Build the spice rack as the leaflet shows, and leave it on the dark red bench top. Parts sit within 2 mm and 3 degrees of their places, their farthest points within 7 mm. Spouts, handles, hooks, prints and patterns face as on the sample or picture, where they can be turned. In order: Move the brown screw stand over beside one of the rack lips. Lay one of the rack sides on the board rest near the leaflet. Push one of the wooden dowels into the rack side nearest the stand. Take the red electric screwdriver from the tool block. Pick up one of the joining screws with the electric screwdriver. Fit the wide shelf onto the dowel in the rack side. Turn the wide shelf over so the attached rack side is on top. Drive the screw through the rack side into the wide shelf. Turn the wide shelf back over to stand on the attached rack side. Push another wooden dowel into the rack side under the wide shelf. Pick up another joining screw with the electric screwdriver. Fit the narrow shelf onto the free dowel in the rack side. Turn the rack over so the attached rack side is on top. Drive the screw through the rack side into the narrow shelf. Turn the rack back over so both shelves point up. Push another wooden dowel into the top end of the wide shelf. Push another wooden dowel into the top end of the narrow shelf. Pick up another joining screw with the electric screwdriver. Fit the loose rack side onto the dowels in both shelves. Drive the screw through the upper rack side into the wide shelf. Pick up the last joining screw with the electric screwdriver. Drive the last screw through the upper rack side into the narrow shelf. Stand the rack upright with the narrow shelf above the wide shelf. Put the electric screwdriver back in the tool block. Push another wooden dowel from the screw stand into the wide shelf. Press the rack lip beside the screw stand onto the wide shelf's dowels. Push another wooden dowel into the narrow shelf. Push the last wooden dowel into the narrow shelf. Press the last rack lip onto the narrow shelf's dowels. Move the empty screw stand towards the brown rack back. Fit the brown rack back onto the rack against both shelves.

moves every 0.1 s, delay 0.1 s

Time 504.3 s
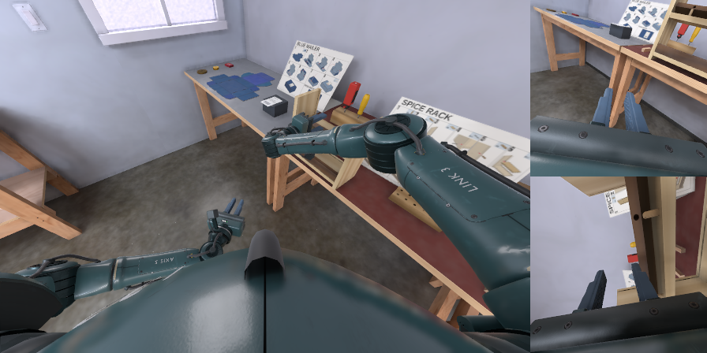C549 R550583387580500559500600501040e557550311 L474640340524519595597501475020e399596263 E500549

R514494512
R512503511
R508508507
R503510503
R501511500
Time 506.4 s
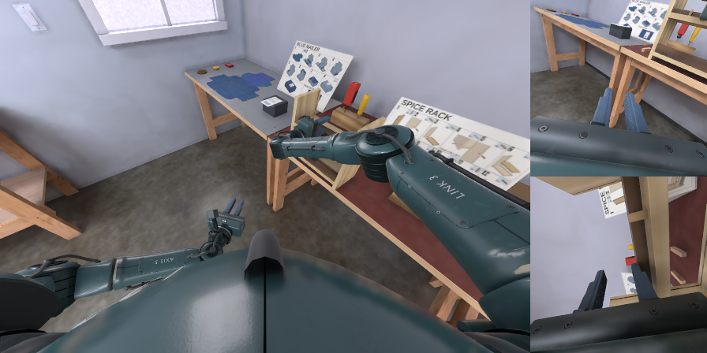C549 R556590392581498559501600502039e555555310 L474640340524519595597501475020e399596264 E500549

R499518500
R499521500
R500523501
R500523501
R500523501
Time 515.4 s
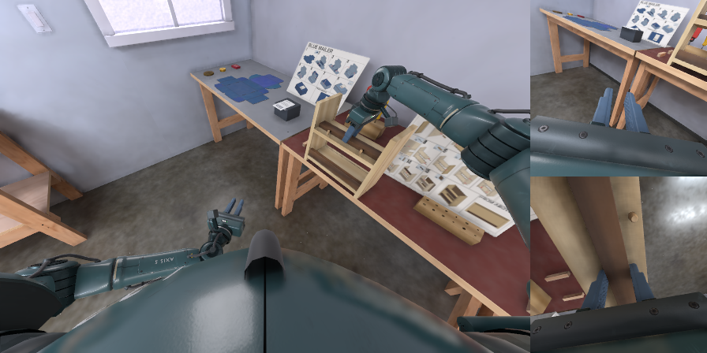C549 R576600382490599513419500441034e595546301 L474640340524519595597501475020e399596263 E500549

R500487500502500497500
R500487499505501493500
R499489499509501488500
R499490499512500485500e513492493
R499492499513499482500e511490493
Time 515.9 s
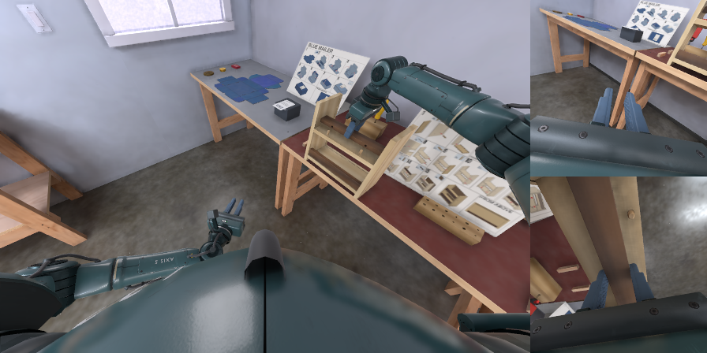C549 R576594382500598521419513442034e599543298 L474640340524519595597501475020e399596263 E500549

R499494500514500481500
R498496499514500481500
R498496499514500482500
R498498498513500482500
R498498498513500481500
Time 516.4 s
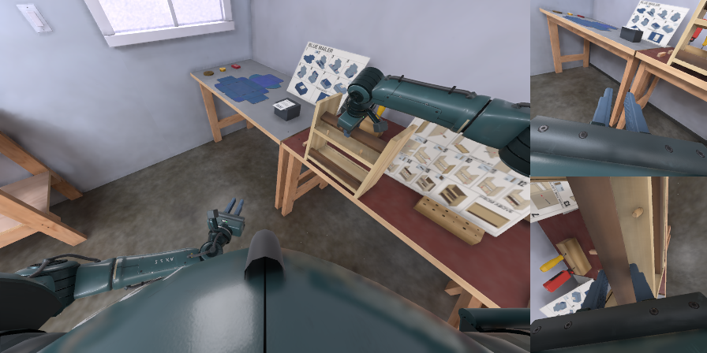C549 R575590381532583545431553451034e603540296 L474639340524519595597501475020e398596263 E500549

R497497498514500480500
R497497498514500481500
R497498498514500481500
R498500498514500481500
R498500498514500481500
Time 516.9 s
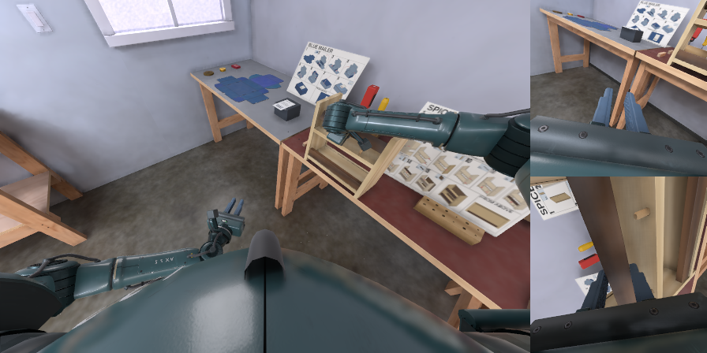C549 R574589380559549564459587471034e597543300 L474639340524519595597501475020e398596263 E500549

R496500498514500481500e483507509
R496500497514500481500
R495500497513500482500
R495501496511500485500
R495502496508500490500
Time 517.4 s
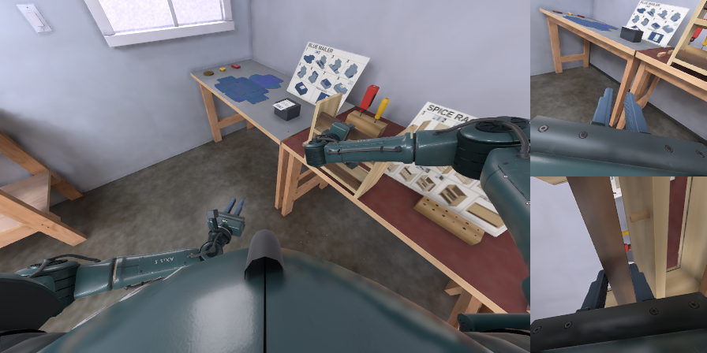C549 R572590378569510571491599495034e588549304 L474640340524519595597501475020e398596263 E500549

R496503497504500494500
R498503498
hold
hold
hold
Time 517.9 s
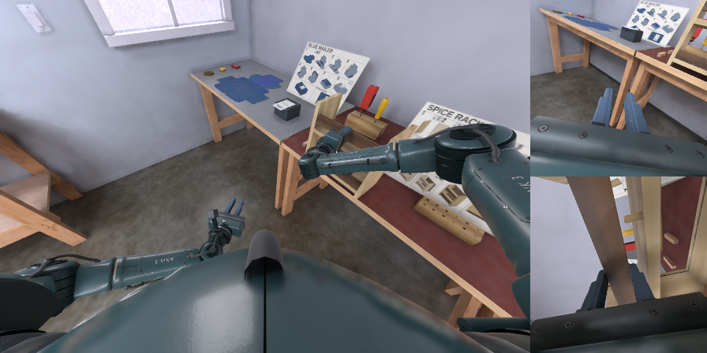C549 R570591377570500572499600500034e586551304 L474640340524519595597501475020e398596263 E500549

R500501501
R500502501
R500503500500501501500
R500504500
R500505500500500500500
R500505500
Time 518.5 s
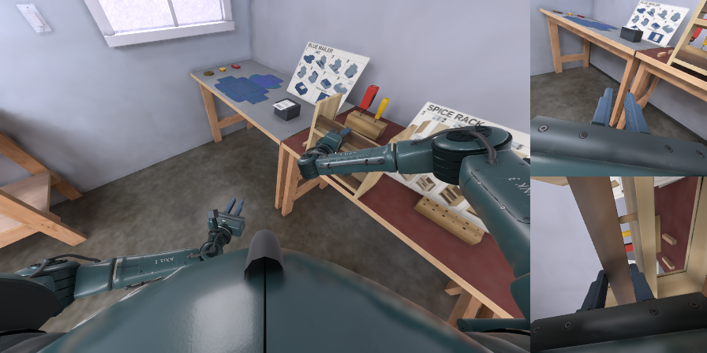C549 R570592378570501571498600500034e586552304 L474640340524519595597501475020e399596263 E500549

R500505500
R500506500
R500506500
R500507500
hold
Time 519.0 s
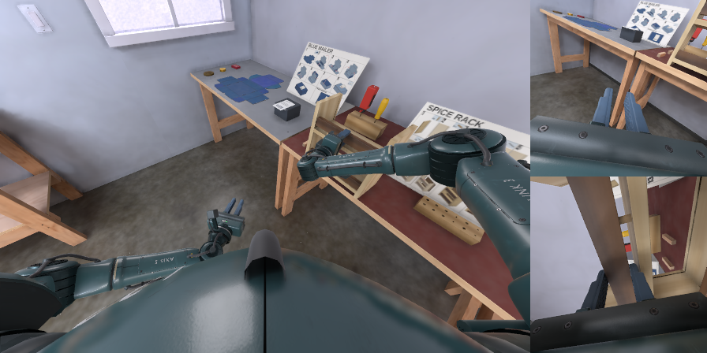C549 R570594378570500571499600501034e585553305 L474639340524519595597501475020e399596264 E500549

hold
R500506500
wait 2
R500504500
R500503500
R500501500500500500500
R500500500500500500510
R500500500500500500504
hold
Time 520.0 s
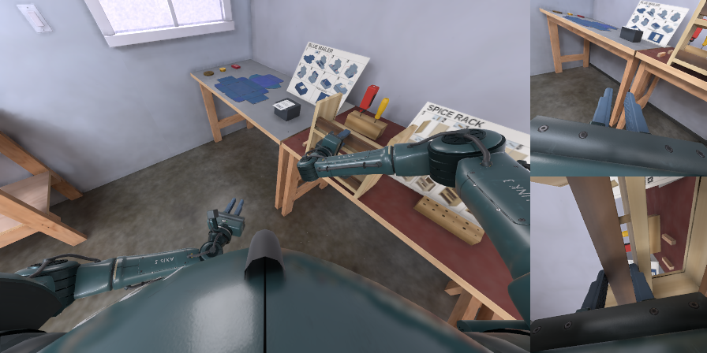C549 R570594378570500571499600501035e585553304 L474640340524519595597501475020e399596263 E500549

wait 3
R499500499
R497500497
R493500495
R491499494
R491496493
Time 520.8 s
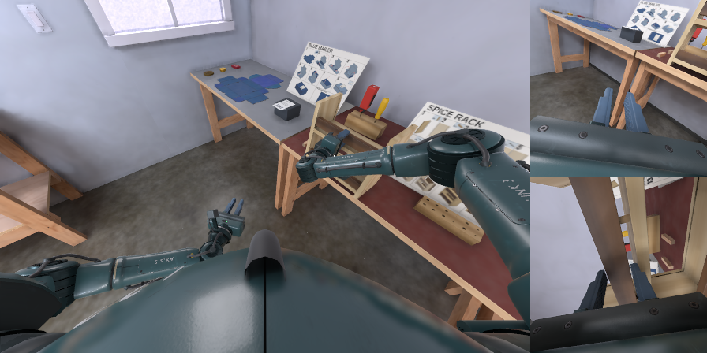C549 R568594376570500571499600501038e584554305 L474639340524519595597501475020e398596263 E500549

R491490493e498493502
R493480495e501486502
R497472498e505482501
R503473502e507482500
R508480505e509486498
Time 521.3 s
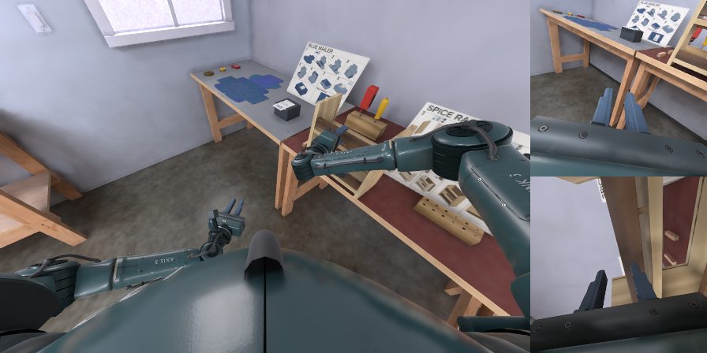C549 R565586373570500571499600501038e585549305 L474640340524519595597501475020e399596263 E500549

R512490509
R515496512
R514501510
R510503507
R505504503
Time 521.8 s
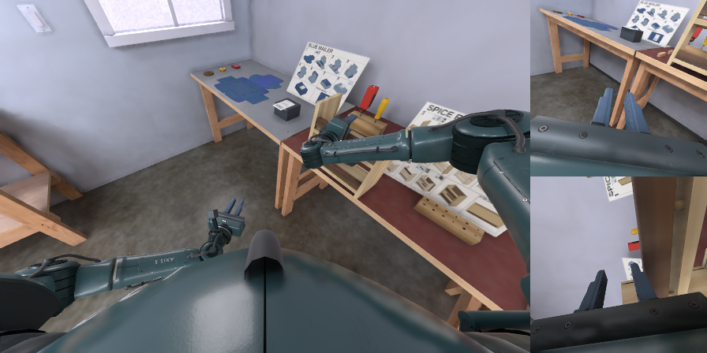C549 R571580378570500571499600501038e589545304 L474640340524519595597501475020e398596263 E500549

hold
R500501500
hold
hold
R500502500
R500504500
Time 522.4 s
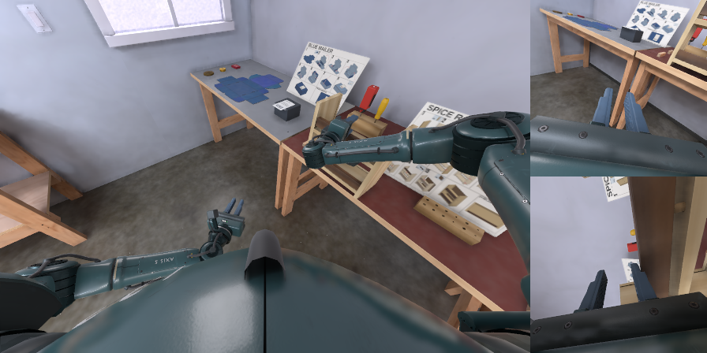C549 R572582379570500571499600501038e589545304 L474640340524519595597501475020e399596263 E500549

R500507500
R500509500
R500514500
R500517501
R500519501
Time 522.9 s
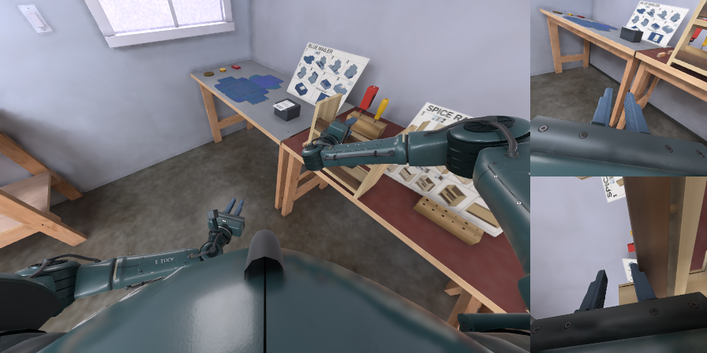C549 R573583379570498571500600503037e589547305 L474640340524519595597501475020e399596264 E500549

R500522501
R500523501
R500524501
R500524501
hold
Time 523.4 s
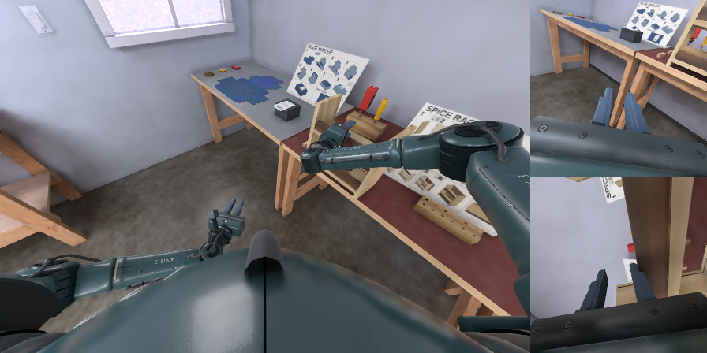C549 R573586380571496571501600504035e588550305 L475640341524518595597501475020e399596265 E500549

hold
R500524501
R500525501
R500527501
R500528502
R500529502
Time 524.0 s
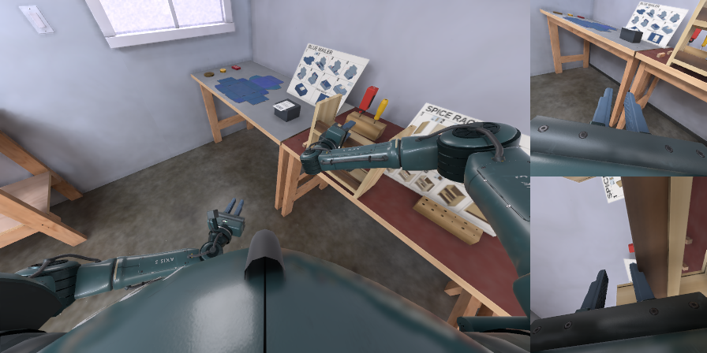C549 R573586380571495570502600505035e587550306 L475639341524518595597501475020e399596265 E500549

hold
hold
R500525501496499503500
R500520501
R500512501498499502500e500499500
R499504500499499501500e501496500
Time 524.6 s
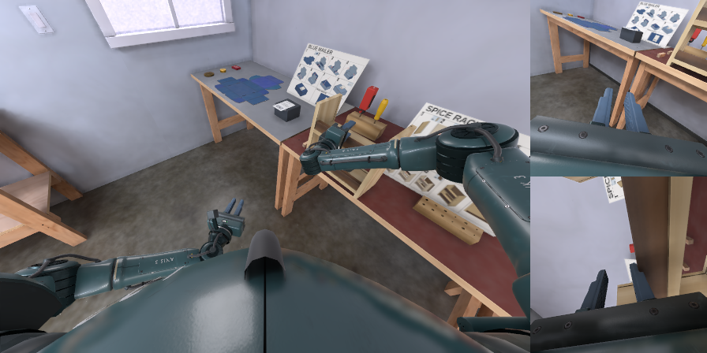C549 R573585380571494570503600505035e587550306 L475639341524518595597501475020e399596265 E500549

R496498497e500494501
R492493493e500494501
R483492487499500502500
R479498483498500503500
R481514485497499502500
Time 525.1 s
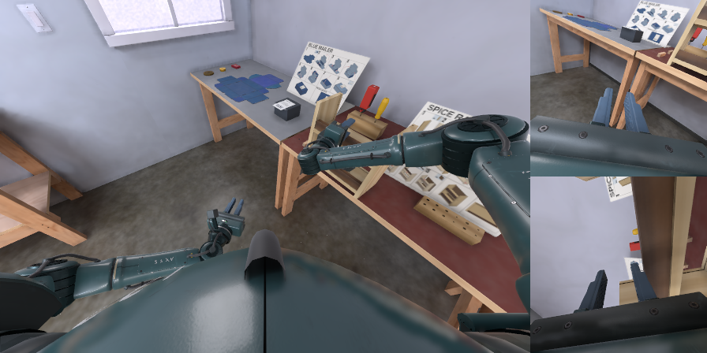C549 R569583376571496571502600504038e586547305 L474639340524519595597501475020e398595264 E500549

R487528490498499501500
R493541495
R497550498e483529499
R499553500e482531497
R500552500e481532495
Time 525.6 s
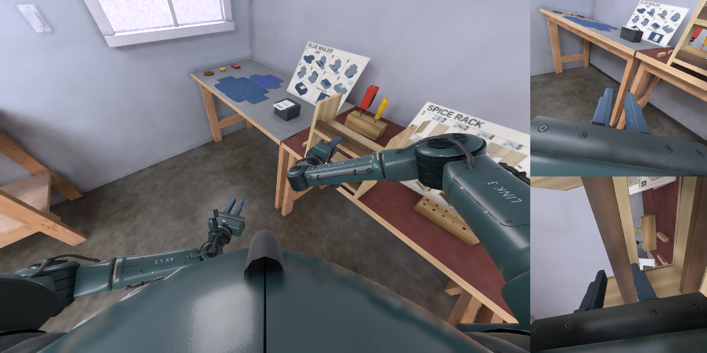C549 R562599371570499571500600501038e580558305 L474640340524519595597501475020e398596263 E500549

R501551500
R501546501
R505534504
R509520507500500501500
R512509508
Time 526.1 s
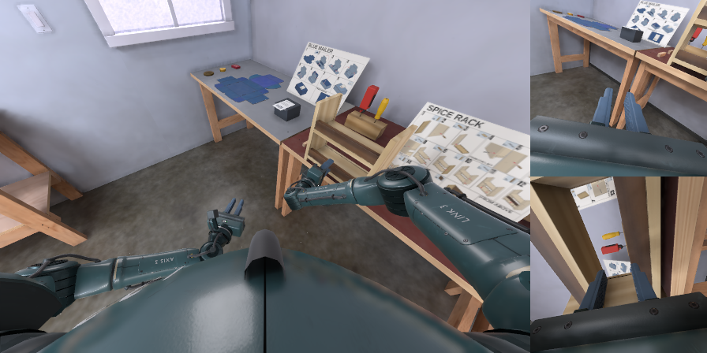C549 R564625372570499571500600502038e570575301 L474640340524519595597501475020e399596263 E500549

R512503509
R511501508
R508500506
R507500505
R507500505
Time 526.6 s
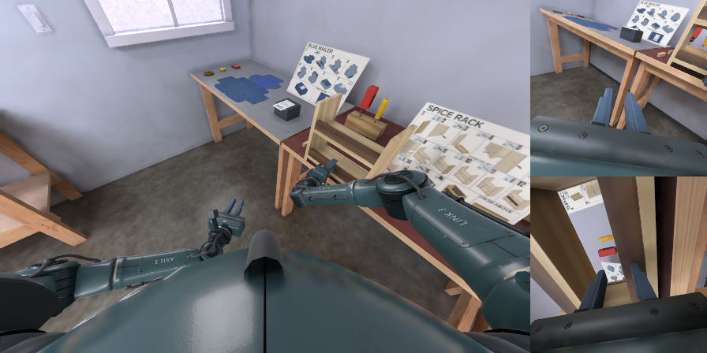C549 R569626376570500571499600502038e571575301 L474640340524519595597501475020e399596263 E500549

R506500505
R505500504
hold
hold
hold
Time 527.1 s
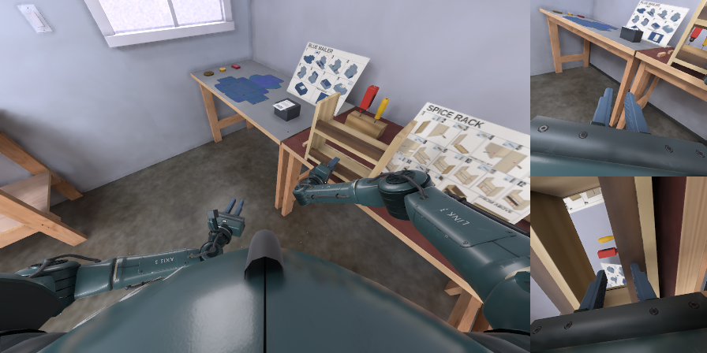C549 R572626378570500571499600501038e572575301 L474640340524519595597501475020e399596263 E500549

R496499497
R490499492
R482499486499499501500e498496503
R478499482498498504540
R480498480496497511500
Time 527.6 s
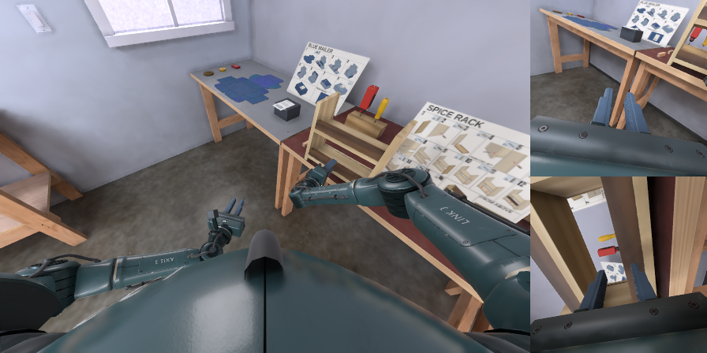C549 R565626372569503572496600500040e572573301 L474640340524519595597501475020e399596263 E500549

R485498479494495518500
R489497478493493523500
R489496477492492526500
R488495477492492527500e541481489
R488496477492492527500e539482486
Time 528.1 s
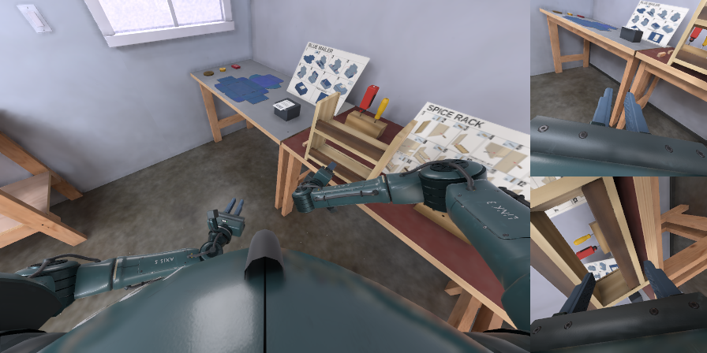C549 R558624361553534577461591486078e587566300 L474640340524519595597501475020e399596263 E500549

R488496477491493527500e538484482
R487496476490494527500e535486480
R487495475488495526500
R487495474486497525500
R487494474485498525500
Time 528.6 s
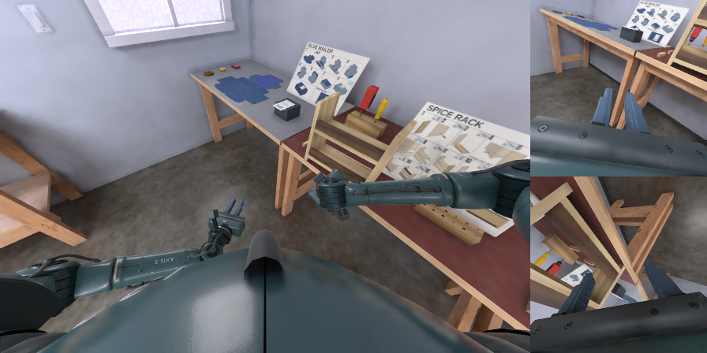C549 R550621347516570570424553464078e609557288 L474640340524519595597501475020e399596263 E500549

R487494474484498525500
R487494474484498524500
R487493475486498523500
R490494481489498518500
R494496487492499513500
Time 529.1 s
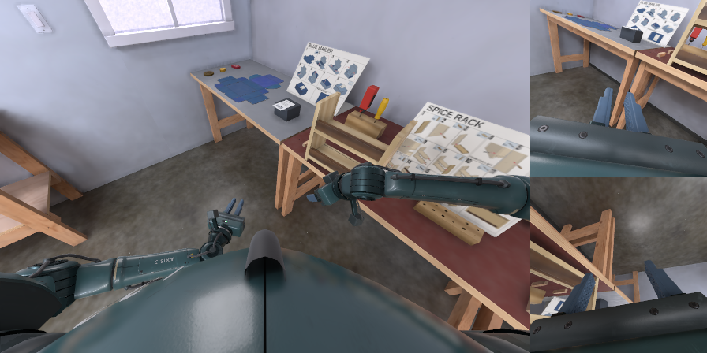C549 R544618335482584551412510453078e619552278 L474640340524519595597501475020e399596263 E500549

R497498493496500507500
hold
hold
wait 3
B499498500
B499495501
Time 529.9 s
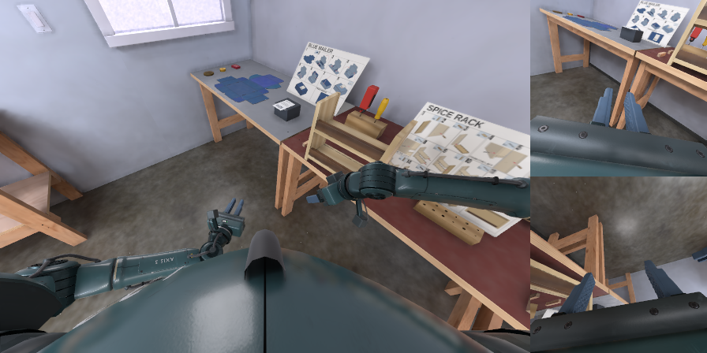C549 R543617332475585546412500452078e622551274 L474640340524519595597501475020e399596263 E500549

R500500500 B499492502
B498489503
B497486503
B496483504
B496480505
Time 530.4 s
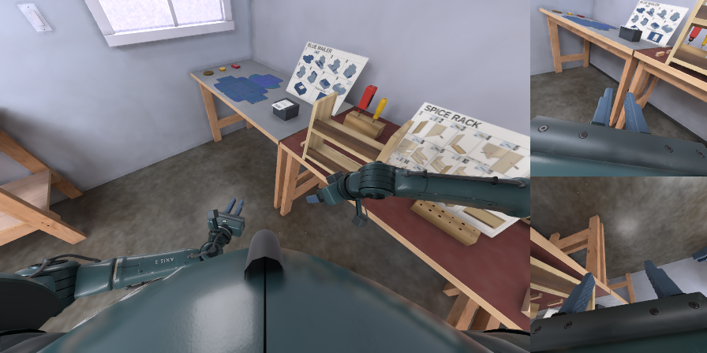C549 R543617332475585546412500452078e622551274 L474640340524519595597501475020e399596263 E500549

B495478506
B495475506
B494472506
B494470507
B494469508
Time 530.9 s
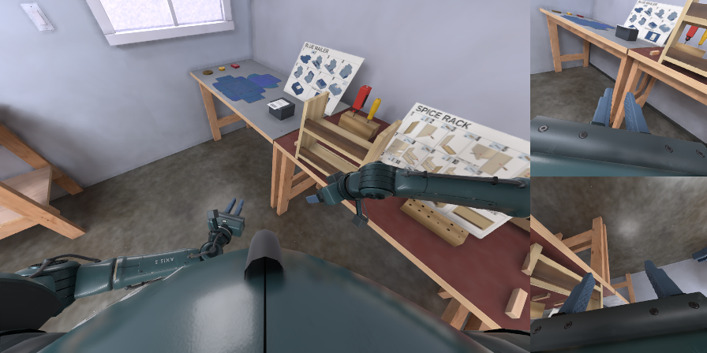C549 R543617332475585546412500452078e622551274 L474640340524519595597501475020e399596263 E500549

B494467508
B493465508
B492463509
B492462509
B492461509
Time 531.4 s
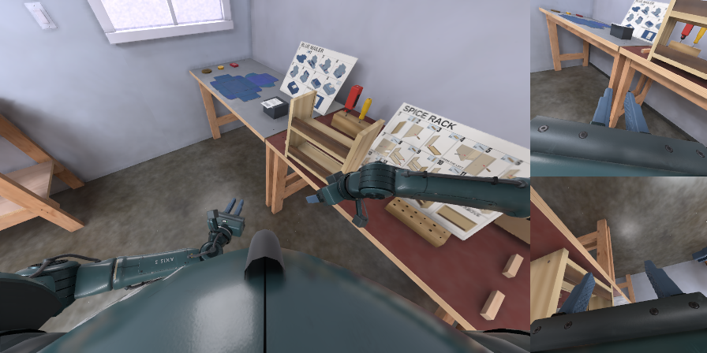C549 R543617332475585546412500452078e622551274 L474640340524519595597501475020e399596263 E500549

B492460510
B492460510
B492460510
B493461509
B493461509
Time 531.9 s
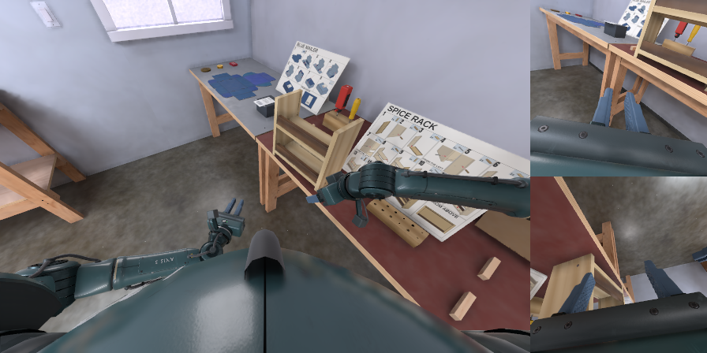C549 R543617332475585546412500452078e624551274 L474640340524519595597501475020e400596263 E500549

B492462509
B492463509
B493464509
B493465509
B493467508
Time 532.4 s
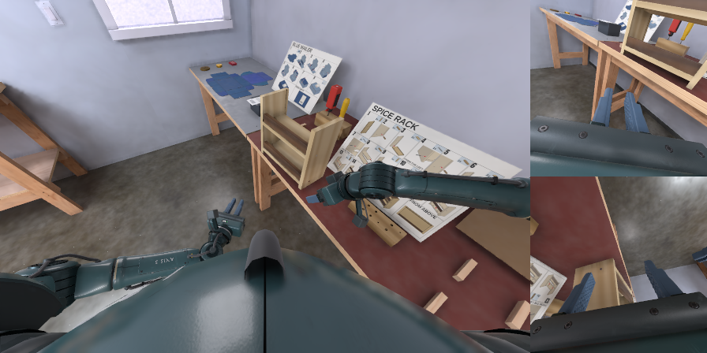C549 R543617332475585546412500452078e622551274 L474640340524519595597501475020e399596264 E500549

B494469507
B494470507
B494472507
B495475506
B496479505
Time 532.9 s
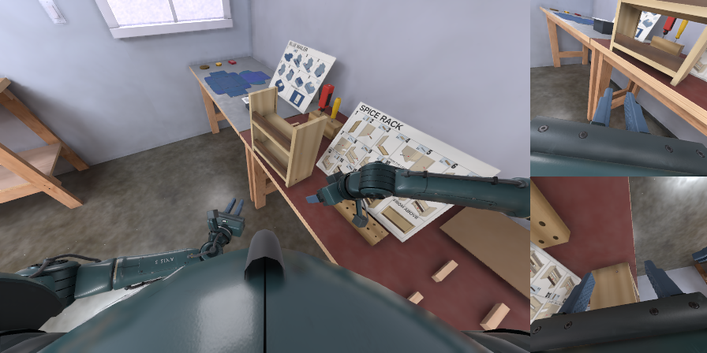C549 R543617332475585546412500452078e622551274 L474640340524519595597501475020e399596263 E500549

B496481505
B497484504
B497487503
B498490502
B498493502
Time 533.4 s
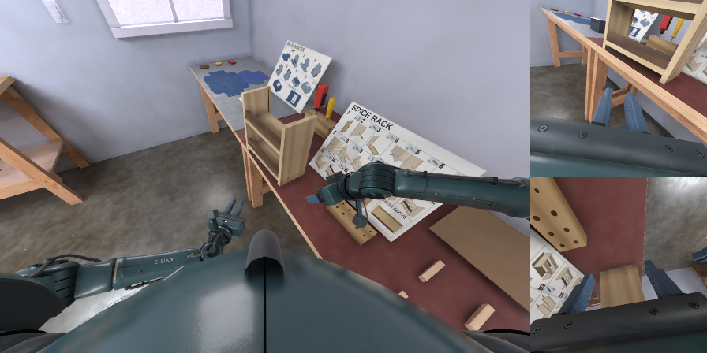C549 R543617332475585546412500452078e622551274 L474640340524519595597501475020e398596263 E500549

B499496501
hold
hold
hold
R500505500e500505500 L500504500e500505500
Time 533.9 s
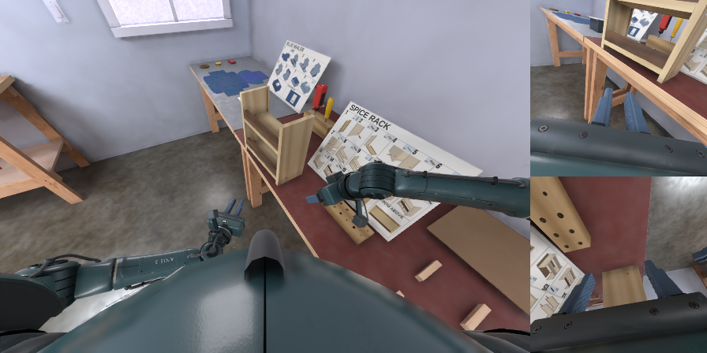C549 R543617332475585546412500452078e622551274 L474640340524519595597501475020e399596263 E500549

R500513500e500513500 L500513500e500513500
R500520500e500520500 L500521500e500520500
R500523500e500522500 L500524500e501522500
R500523500e500522500 L500523500e501522500
R500519500e500520500 L500518500e499520500
